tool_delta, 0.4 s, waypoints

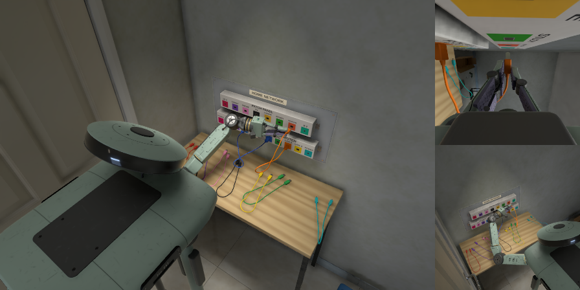R 251 818 1032, 93 0 -38, 1 -100 1, 12. Base. Camera 1123, -4 65 76, 100 6 0

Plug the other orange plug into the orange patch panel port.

R511501501500500499488
